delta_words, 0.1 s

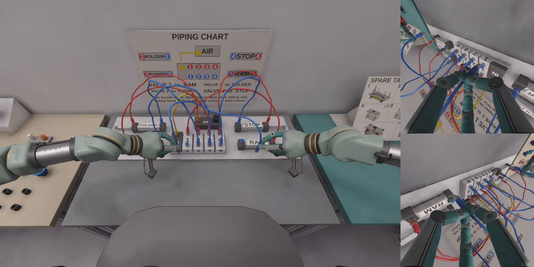R 227 502 365, -62 64 45, -54 -77 34, 0, tips 0 -5 143, 7 0 148, -7 -1 148. L -92 505 361, 63 64 44, -52 77 -37, 0, tips 0 4 143, 7 -1 147, -7 -2 147. Base. Head 0 50. Camera 671, 0 77 64, 100 0 0

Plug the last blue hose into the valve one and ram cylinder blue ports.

R left 22 down 16 away 55 tipaway 0 open 44t500520486i462482464m540482462 L right 25 down 16 away 47 tipaway 0 open 39t500480486i464517467m535518468 B500500500
